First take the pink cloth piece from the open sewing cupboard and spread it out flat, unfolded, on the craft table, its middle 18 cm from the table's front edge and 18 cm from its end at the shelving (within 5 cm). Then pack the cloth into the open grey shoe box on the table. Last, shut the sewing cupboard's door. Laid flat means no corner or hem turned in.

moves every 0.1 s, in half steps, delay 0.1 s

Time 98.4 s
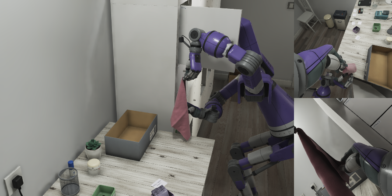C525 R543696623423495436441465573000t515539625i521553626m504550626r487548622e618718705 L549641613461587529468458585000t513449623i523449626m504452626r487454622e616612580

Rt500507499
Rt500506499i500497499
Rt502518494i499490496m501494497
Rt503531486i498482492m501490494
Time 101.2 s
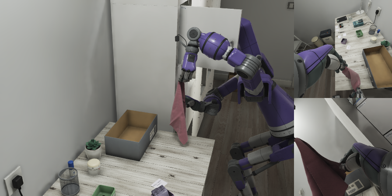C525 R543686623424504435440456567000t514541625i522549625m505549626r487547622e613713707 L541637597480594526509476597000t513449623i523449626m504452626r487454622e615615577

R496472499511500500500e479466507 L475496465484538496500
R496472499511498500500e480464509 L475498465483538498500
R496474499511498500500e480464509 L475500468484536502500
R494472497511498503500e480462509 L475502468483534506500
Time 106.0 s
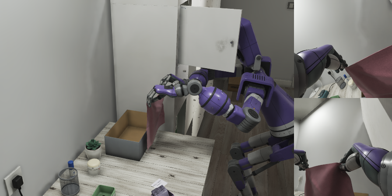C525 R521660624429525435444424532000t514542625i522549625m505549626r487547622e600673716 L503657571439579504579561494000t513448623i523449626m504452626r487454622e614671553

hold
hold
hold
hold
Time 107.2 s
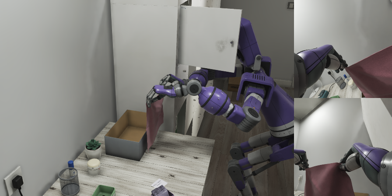C525 R520660624429526435443424531000t514542625i522549625m505549626r487547622e600673715 L502657571439579504579561495000t513448623i523449626m504452626r487454622e614670553

R483514489503498500500 L481514488
R486520486504498499500 L486522486501502501500
R493526485507500498500 L495528485500502503500
R504532482508502500500e501502484 L505536483
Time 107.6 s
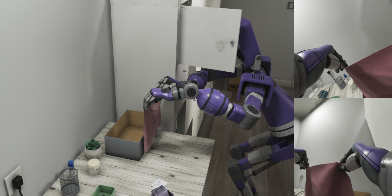C525 R517663622430528435442424529000t515542625i522549625m505550626r487547622e600674712 L498661568439579505579562494000t513448623i523449626m504452626r487454622e614667553

R514536486511502500500 L517540486501500504500
R521538487513500501500 L524544487500502506500
R528542488513500501500 L532548487500502506500
R535544487514500500500 L539548485500502506500
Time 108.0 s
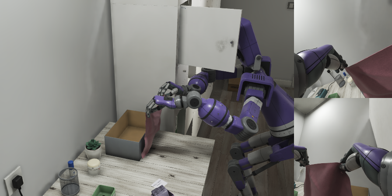C525 R520671619429533438443421523000t515542625i522549625m505550626r487547622e600675710 L502669565436577506576564493000t513448623i523449626m504452626r487454622e614684554

R542546485514500500500e503532503 L546550484501502504500
R546546484514500500500e504536501 L548550482501502504500
R552550481514500500500e507546498 L553554482500502506500
R553548479513500501500e507546496 L555554481500504506500
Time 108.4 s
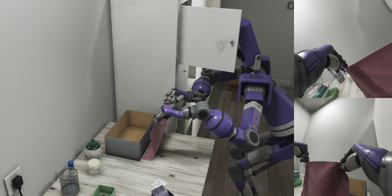C525 R528680616429539441443419516000t515542625i522549625m505550626r487547622e601681711 L511679562433574507574567493000t514448623i523449626m504452626r487454622e619702558

R556550479513500501500e511554494 L558554480
R556548479514500500500e513550490 L558554480501504504500
R556548479514500500500e517554488 L558552480500502506500
R553548479511500500500e518552487 L555552481500502506500
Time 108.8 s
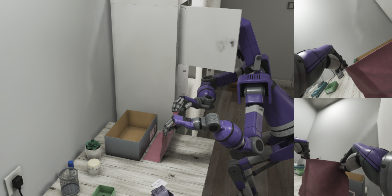C525 R540690611429544446443418508000t515542625i522549625m505549626r487547622e603691710 L523690558430571509571570492000t514448623i523449626m504452626r487454622e629716563

R551548482511500500500e522556485 L552552481501502504500
R548548482511500500500e529564484 L551552482501504504500
R548550482511502500500e536570482 L549554483501504504500
R548552482511502500500e542572479 L549556483501502504500
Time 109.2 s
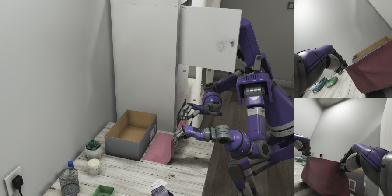C525 R550701608428548450443418502000t515542625i522549625m505549626r487547622e608703707 L534700554428568510568573491000t514448623i523449626m504452626r487454622e639725569

R551554482511500500500e548572479 L552558483501502504500
R551552482508500500500e553568479 L551556482500502503500
R548552482508500500500e558564478 L551556482501502504500
R548550482510500498500e558558478 L549554483501502504500
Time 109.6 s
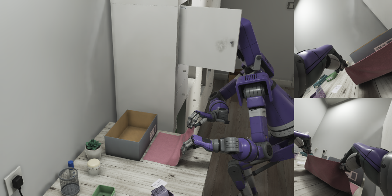C525 R560712604428552454443418496000t515542625i522550625m505549626r487547622e617717703 L544712550426566511565575491000t514448623i524448626m504452626r487454622e648731576

R546550484511500500500e552548481 L548552485501502504500
R548546482510500501500e553544479 L546550484500502506500
R544542484508500500500e553540479 L545544482
R544538484510500498500e555536478 L544540484500502503500
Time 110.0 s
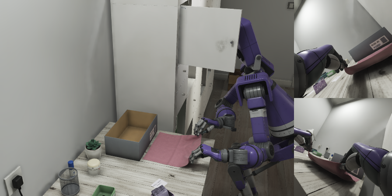C525 R570722601428555458443418490000t515542625i522550625m505549626r487547622e628728698 L554722547423563512562578490000t513448622i523449626m504452626r487454622e654736583

R538530487508502500500e549528481 L538530487500502503500
R534526488507502498500e549524481 L535528489
R527518490504500499500e539520485 L528518491
R521512493504500499500e531514488 L521512493
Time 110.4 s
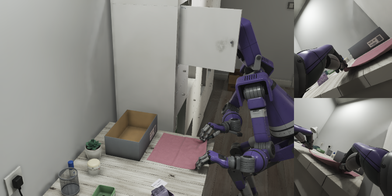C525 R578728598428558461442420486000t515542625i522550625m505549626r487547622e639734694 L562728544422562513561579490000t514448622i523449626m504452626r487454622e657737587

R513506496e524510490 L513508496
R508502497e520508491 L507504498
Re513504496 L504502499
hold
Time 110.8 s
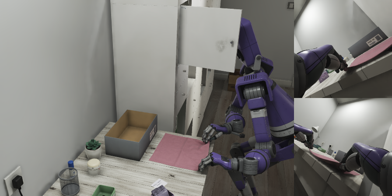C525 R580729597429559462442420485000t515542625i522550626m505549626r487547622e644736692 L564730543422562513561579490000t514448622i523449626m504452626r487454622e659738587

hold
hold
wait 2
R504502499501500501500 L501500496501500501500
R511504497 L505502491501500504500
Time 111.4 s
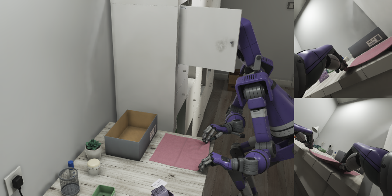C525 R580729597429559462442420485000t515542625i522550625m505549626r487547622e645737692 L564730543422562513561579490000t514448622i523449626m504452626r487454622e659737587

R518504495501500504500 L510506487502500507500
R523504494500500506500e523508494 L514506486502500507500
R520504494500500506500e528510491 L512506487500500506500
R514504494e525508491 L510504490501500504500
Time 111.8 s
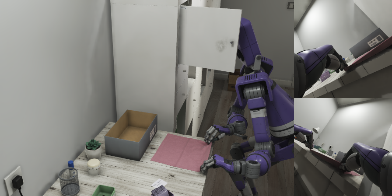C525 R584730596427557463444418485000t515542625i522550625m505549626r487547622e647737691 L566731541420558513558581491000t514448622i523449626m504452626r487454622e658738588

R506502497500500503500
hold
hold
R501500501
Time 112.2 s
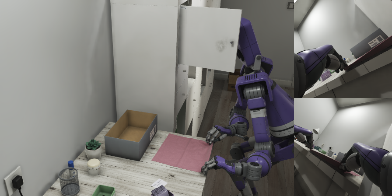C525 R585730596426556463446417484000t515542625i522550625m505549626r487547622e650738690 L567731540419557514556582491000t514448622i523449626m504452626r487454622e658738588

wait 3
Rt505534482i497480490m500488493r500501500 Lt506473485i495523489m501511494r500498500
R500498500t503518491i498495497m500499497r499508501 L500498500t504490494i497511494m500499498r500492500
R500496500t501494499i499511500m498513499r500516500 L499494499t501516501i498493499m499489500r499482501
R500494500t500481500i499514499m498516499r500518500 L500492500t501528502i497481499m500481500r499480501
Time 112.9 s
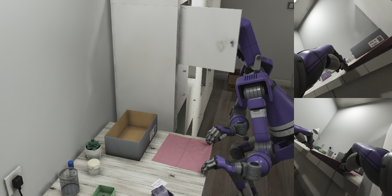C525 R585730596426556463446418484000t515542624i521552626m506551626r487552622e651739690 L567731540419557514556582491000t514448622i524449626m505449625r487449622e658738588

R500492500t500478500i500519499m499514499r501512499 L501490499t502530503i497480500m500483501r501487500
R501492501t500484501i500514500m500512500r500509499 L501492499t501527502i498484499m500487500r501491499
R503492500t500495500i500507500m500506500 L503490497t500509500i499495500
R504494501m500503501r500504500 L506492497t499505500i500501500
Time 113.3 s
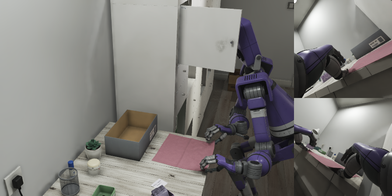C525 R585728596426556463446417484032t515523624i521571625m504569625r487568621e651738690 L567729539419557514556582491030t516475624i521428625m504431625r488431622e658737587

R509494503i500499500 L507494496t499503501m500499500
R511494505 L507494493t500500501
R514496508 L513494490
R519496510e524512504 L517494486t500498500
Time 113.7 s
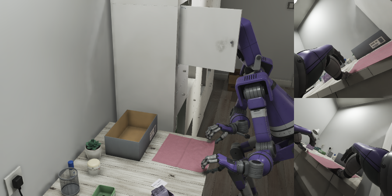C525 R587727597426556463446417484033t515523624i521570625m504570625r487571621e651739691 L569727538419557514556582491034t515478625i521430625m504430625r488429622e659737586

R524496512e540514502 L522494483
R530496515e540514505 L525496480
R533496518e543514508 L528494477
R534494516e547514506 L529492475
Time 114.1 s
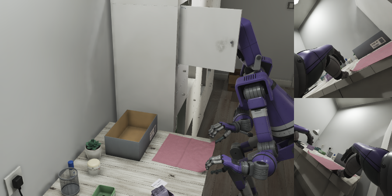C525 R592726599426556463446418484032t515523624i521570625m504570625r487571621e658741692 L573726534419557514556582491032t515477625i521430625m504430625r488429622e660735584

R530488515e540510505 L528484477
R527484512e523506505 L524480481
R520484511 L517478486
R514484508 L513478490
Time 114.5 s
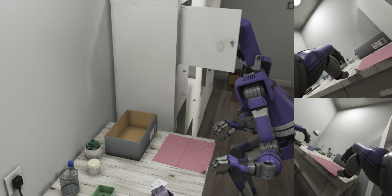C525 R599724602426556463446418484032t515523624i521570625m504570625r487571621e665744693 L579723530419557514556582491032t515477625i521430625m504430625r488429622e663733581

R507488504
L501494499
hold
L500500500
hold
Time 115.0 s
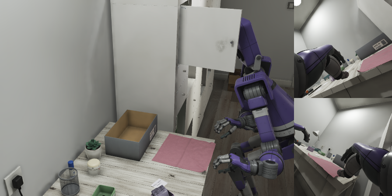C525 R600722603426556463446417484032t515523624i521570625m504570625r487571621e666744693 L580720529419557514556582491032t515477625i521430625m504430625r488429622e663732580

L499500501499502499500t500503500i500497500m500497500r500497500
L494502506496508490500t500508500i500491500m500491500r500492500
L489504512491516480500t500513500i500486500m500486500r500487500
L485506519488520472500t500511500m500489500
L482506522487524468500
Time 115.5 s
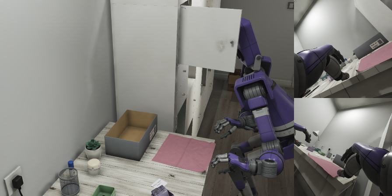C525 R600722603426556463446417484032t515523624i521570625m504570625r487571621e666744693 L579721530424563516561578486047t515484625i521422625m504421625r488421622e664730577

L481506523488524466500
L481506523487526465500
L481508523487526465500
L481506523485526466500
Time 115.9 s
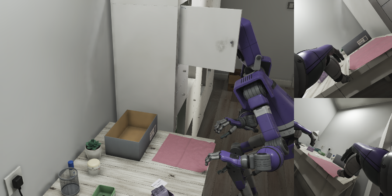C525 R600722603426556463446417484032t515523624i521570625m504570625r487571621e666744693 L576723535444580521573560467060t515490625i521416625m504416625r488415622e664721567

L479510522487524468500
L479512522485524469500
L481520520482526469500
L482526516481526474500
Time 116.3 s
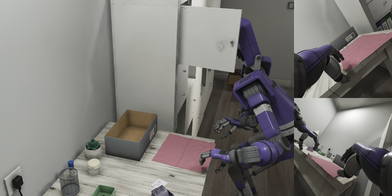C525 R600722603426556463446417484032t515523624i521570625m504570625r487571621e666744693 L573726540468593520577538449060t515490625i521416625m504416625r488415622e659711559

L490530504485518480500
L501526493493508490500
L508520483497504497500
L514512477
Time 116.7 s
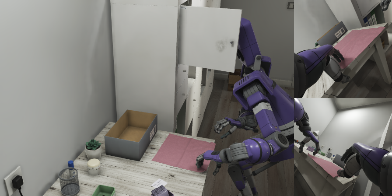C525 R600722603426556463446417484032t515523624i521570625m504570625r487571621e666744693 L571732541484598514574521436060t515490625i521416625m504416625r488415622e654706555

L515506473
L518502473
L516500471
L516498471
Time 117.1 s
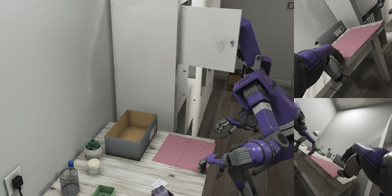C525 R600722603426556463446417484032t515523624i521570625m504570625r487571621e666744693 L574733536484598514573521435060t515490625i521416625m504416625r488415622e654705554

L514488477
L510474487499498499500
L499460507496496496500
L488448524496492493500
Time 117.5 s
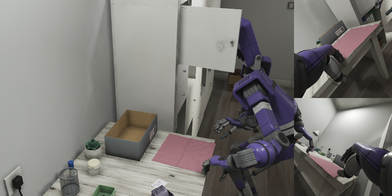C525 R600722603426556463446417484032t515523624i521570625m504570625r487571621e666744693 L577731531484598513573521435060t515490625i521416625m504416625r488415622e654703553

L477448539494488492500
L468456550494486492500e506484494
L455474567494486492500
L442490580496486493500
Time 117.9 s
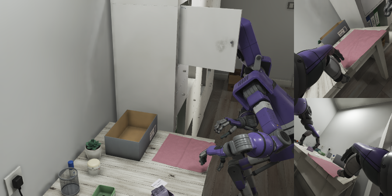C525 R600722603426556463446417484032t515523624i521570625m504570625r487571621e666744693 L573721538489599508579514440060t515491625i521416625m504416625r488415622e655700552

R500502500 L437500586497484494500
L437500586499484496500
L438500585499486496500
L437500583499486496500
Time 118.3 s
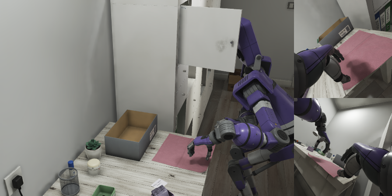C525 R600722603426556463446417485032t515523624i521570625m504570625r487571621e666744693 L561720555493600504586508449060t515491625i521416625m504416625r488415622e651699551

L437502583496484496500
L437504583496484496500
L444512576497486494500
L452522565499486496500
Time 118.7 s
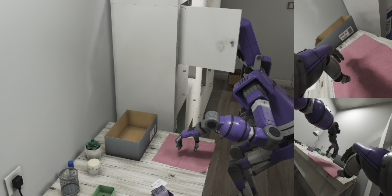C525 R600722603426556463446417485032t515523624i521570625m504570625r487571621e666744693 L549720572497600501591503459060t515491625i521416625m504416625r488415622e641693549

L467534546499488496500e465470496
L478540532499492499500e474474498
L489540514500496500500e489492500
L496534504500498500500e497498500
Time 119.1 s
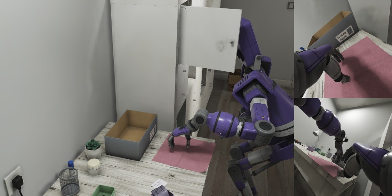C525 R600722603426556463446417484032t515523624i521570625m504570625r487571621e666744693 L541726583501600499594499466060t515491625i521416625m504416625r488415622e633686549

L500522500e503502500
hold
hold
hold
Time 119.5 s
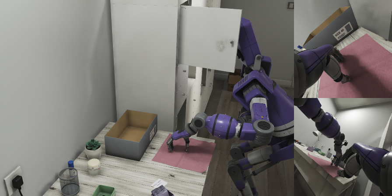C525 R600722603426556463446417485032t515523624i521570625m504570625r487571621e666744693 L541731583501600499594499467060t515491625i521416625m504416625r488415622e632686549

hold
L500502500
L500506500
L500508500
L500508500
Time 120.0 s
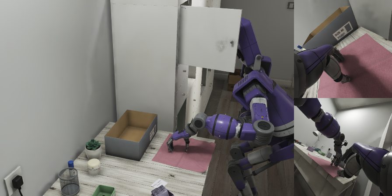C525 R600722603426556463446417484032t515523624i521570625m504570625r487571621e666744693 L541732583501600499594499467060t515491625i521416625m504416625r488415622e632686549

L500506500
L500500500
hold
hold
Lm500500501
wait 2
L499500499
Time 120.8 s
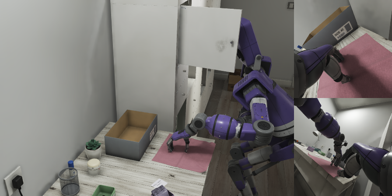C525 R600722603426556463446417484032t515523624i521570625m504570625r487571621e666744693 L541732584501600499594499467060t515491625i521416625m504416626r488415622e632686549

L494502500m500499500
L489502500500498500500
L480502500500496500500
L473502499500494500500
L472502501
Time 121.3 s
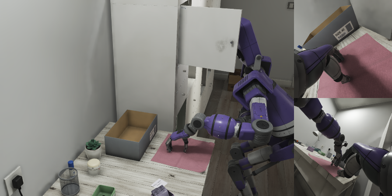C525 R600722603426556463446417484032t515523624i521570625m504570625r487571621e666744693 L538732583500600499595499468060t515491625i521416625m504416625r488415622e630685549

L472502501500496500500m500498500
L472502501501494499500
L475502501500494500500
L482502499500496500500m500498501
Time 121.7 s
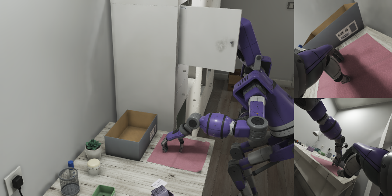C525 R600722603426556463446417484032t515523624i521570625m504570625r487571621e666744693 L533732584501600500596499471060t515491625i521416625m504416625r488415622e625681549

L489502500
hold
hold
hold
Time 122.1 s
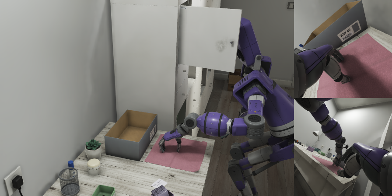C525 R600722603426556463446417485032t515523624i521570625m504570625r487571621e666744693 L530732584501600500596499473060t515491625i521416625m504416625r488415622e622678550

L500486500
L501470499
L503456500501498501500
L506446500m500501499
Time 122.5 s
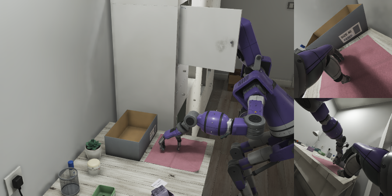C525 R600722603426556463446417484032t515523624i521570625m504570625r487571621e666744693 L530728584501600500596499473061t515491625i521416625m504414626r488415622e622679550

L517440497500494500500
L527438495500492500500
L530442495500490500500
L525452497500492500500
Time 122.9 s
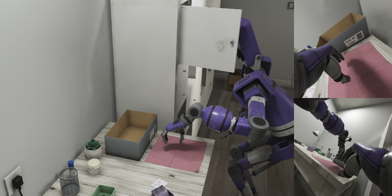C525 R600722603426556463446417484032t515523624i521570625m504570625r487571621e666744693 L534716583499600500598501478060t515491625i521416625m504415625r488415622e625681549

L514472500
hold
L500500500500500500500
hold
L503502497500498500500
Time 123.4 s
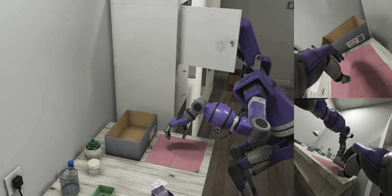C525 R600722603426556463446417484032t515523624i521570625m504570625r487571621e666744693 L537711583499600500598501481060t515491625i521416625m504415625r488415622e627683549

L517510483501488499500
L533522463500474497500
L547532448500464497500
L553536442500460497500e557538502
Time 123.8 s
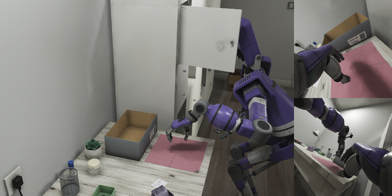C525 R600722603426556463446417484032t515523624i521570625m504570625r487571621e666744693 L540713579500600501599500489060t515491625i521416625m504415625r488415622e630687549

L554536441499460496500
L554536438499458496500
L554536438500458494500
L553536440501460496500
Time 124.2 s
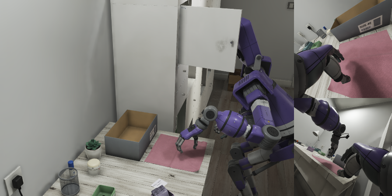C525 R600722603426556463446417484032t515523624i521570625m504570625r487571621e666744693 L551720567502600501598498518060t515491625i521416625m504415625r488415622e642695550

L543534450500472497500
L530530460499484499500
L521528464
L516522466
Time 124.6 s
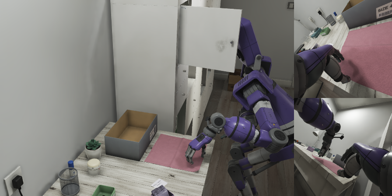C525 R600722603426556463446417484032t515523624i521570625m504570625r487571621e666744693 L560727556503600502592496538060t515491625i521416625m504415625r488415622e652700552

L516514466
L516508466
L516504469
L515502473
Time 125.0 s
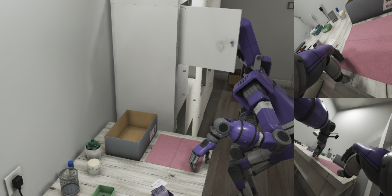C525 R600722603426556463446417484032t515523624i521570625m504570625r487571621e666744693 L563731549504600502592496539060t515491625i521416625m504415625r488415622e656702553

L510500484
hold
L499500499
hold
